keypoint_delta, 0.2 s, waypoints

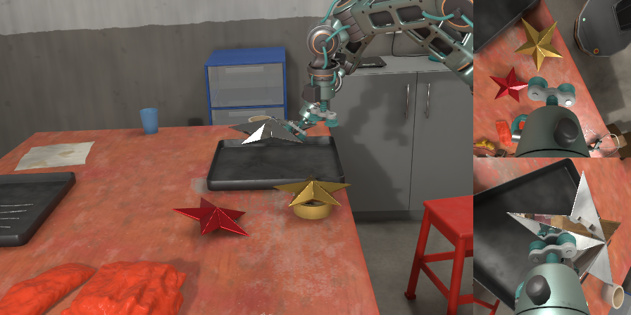R 142 523 1517, -61 79 -11, -75 -52 40, 0. L 173 364 1131, 1 99 11, 64 8 -76, 40. Camera 639, -2 36 93, 100 7 0

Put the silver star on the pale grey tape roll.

R497499501507502498506503497 L500500500
